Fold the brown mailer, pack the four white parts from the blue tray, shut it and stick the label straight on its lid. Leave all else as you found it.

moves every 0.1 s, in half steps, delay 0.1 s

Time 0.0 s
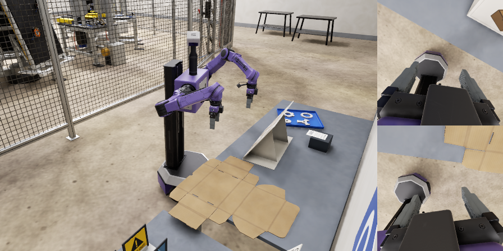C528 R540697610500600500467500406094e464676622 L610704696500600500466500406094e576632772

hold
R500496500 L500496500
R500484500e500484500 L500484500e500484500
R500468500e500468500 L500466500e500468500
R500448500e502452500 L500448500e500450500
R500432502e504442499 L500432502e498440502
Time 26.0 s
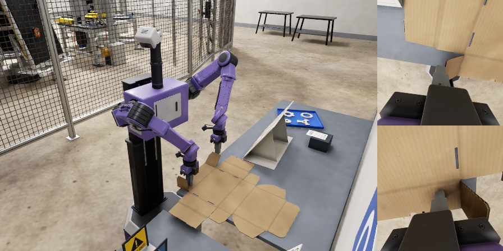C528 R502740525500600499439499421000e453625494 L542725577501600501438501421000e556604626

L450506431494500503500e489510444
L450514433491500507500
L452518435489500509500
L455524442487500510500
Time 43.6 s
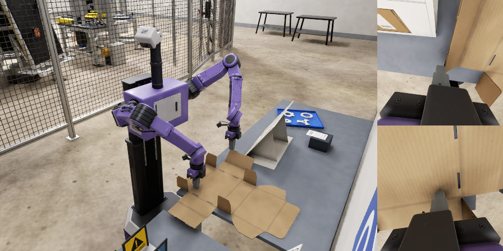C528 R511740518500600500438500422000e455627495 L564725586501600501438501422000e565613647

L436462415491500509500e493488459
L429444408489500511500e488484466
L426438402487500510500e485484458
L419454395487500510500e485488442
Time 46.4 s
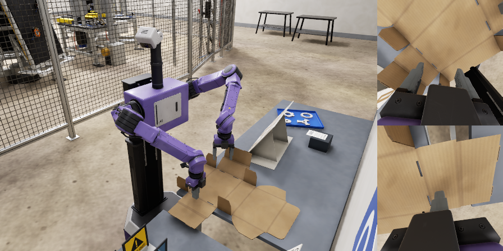C528 R508733491500600500438500422000e440629487 L544707533500600501400500506072e561621609

R414504366 L460624453498592500503
R421522379 L468632466498570500500
R431540394e452542484 L476634479498546500500
R451540427 L487610488
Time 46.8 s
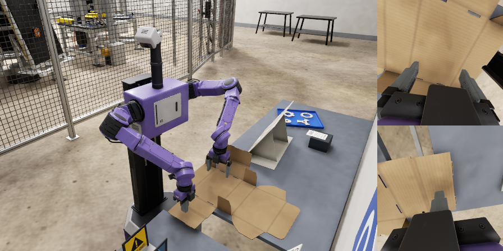C528 R495734471500600500438500422000e426632484 L538724525500600501416499554094e560636598

L495578495
hold
L500518502
hold
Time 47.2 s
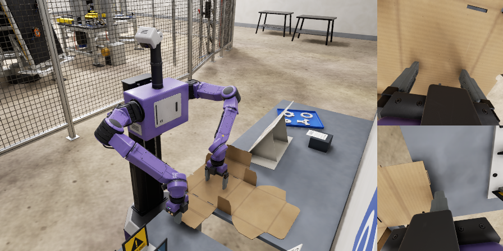C528 R489739462500600500438500422000e422636482 L536738523500600501422500562094e558645594

hold
hold
hold
R504510501 L502506496
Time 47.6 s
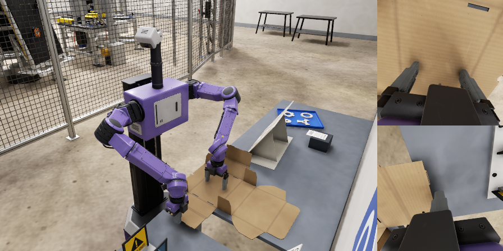C528 R489739461500600500438500422000e423636482 L536739523500600500422500562094e558645594

R508516503 L501512492
R513518510 L501516492
R516512514 L501514494
R514500514 L500512498
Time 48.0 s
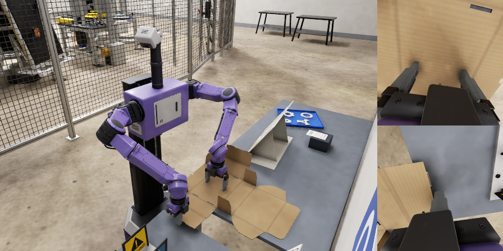C528 R490741462500600500438500422000e424637482 L536740522500600500422500562093e558646593

R511490511 L500514500
R507480505 L500514500500502500500
R507472507
R511460511
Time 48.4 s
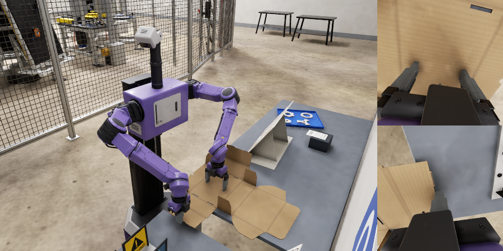C528 R491739463500600499438499422000e426636482 L536740522500600500422500562093e558646593

R514450516
R518444520e487474506
R525440529e491474507 Le502514500
R532444536
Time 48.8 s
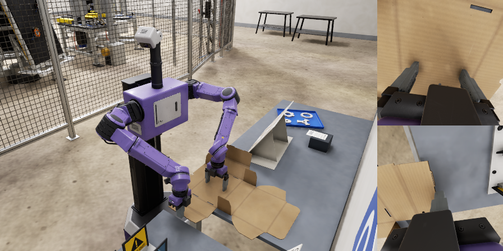C528 R492732465499600499438499422000e424633483 L536740522500600500422500562093e558646593

R537452545
R542470550
R549482559
R558476570506500497500
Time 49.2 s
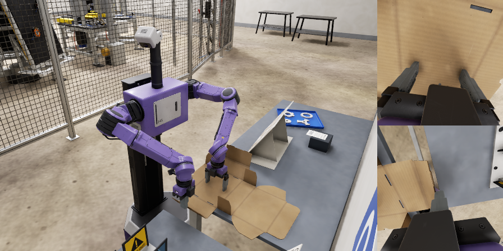C528 R497724471500600499438499422000e425629484 L536740522500600500422500562093e558647593

R567458579509500493500e531482512
R573442590511500491500
R578440597513500490500
R584456601513500490500
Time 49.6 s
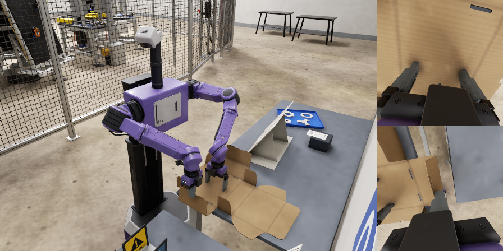C528 R506719483502600503438504422000e430625486 L536740522500600500422500562093e558647593

R587476606513500490500e558490517
R589502608513500490500e568504517
R580520597513500490500e565516512
R542514550507500495500e533510506
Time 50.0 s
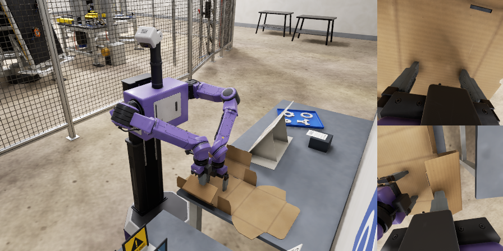C528 R519715498507599509438512423000e438623489 L536740522500600500422500562093e558647593

R497496494498500502500e496496501
R458474446491498507500e462484495
R439460426489498511500
R427436436486496512500
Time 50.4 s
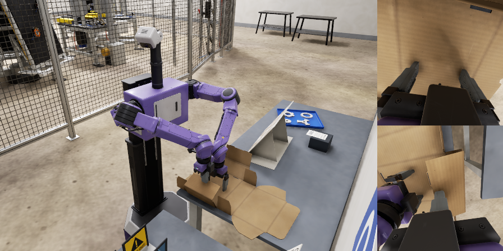C528 R519714499507599509438511422000e441623490 L536740522500600500422500562093e558647593

R422418460486488512500
R422426498493458509500e419468504
R424450529499426504500e420496492
R431480552510398501500e428524481
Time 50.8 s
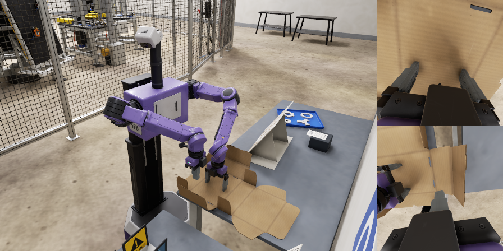C528 R508703494502600503446504416000e431617491 L536740522500600500422500562093e558647593

R436500562514384500500e439538476
R439514571516378498500e451544476
R436522579518378500500e462542479
R428534590518382502500e470544480
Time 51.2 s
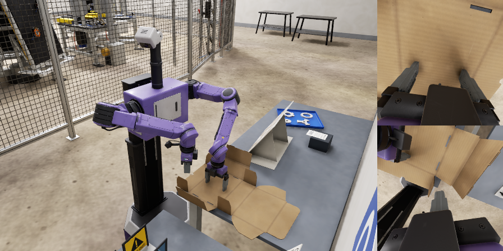C528 R498702504499600510500510400000e421621488 L536740522500600500422500562093e558647594

R421544599516390504500
R423562597510398503500
R431582586502410498500
R452608560491426491500e518546484
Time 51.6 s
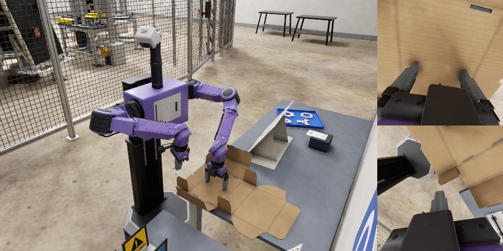C528 R487709518491599513554516417000e417627485 L536740522500600500422500562093e558647594

R471620535484444484500e520554482
R488596517486464484500
R497560508
R500526502497492494500
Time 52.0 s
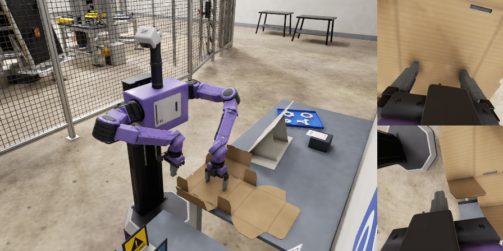C528 R482725524494600504577507436000e420634483 L536740522500600500422500562093e558647594

hold
hold
hold
R511512491 L500516500
R518522486 L500518500
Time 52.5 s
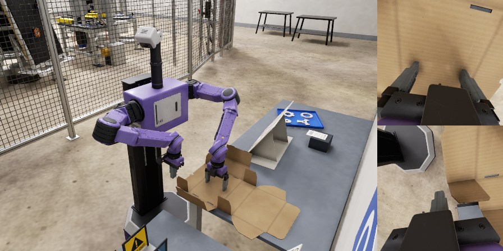C528 R481727524496600503578505438000e420636482 L536740522500600500422500562093e558647594

R520522482
R518512484
R516500488
R511492491
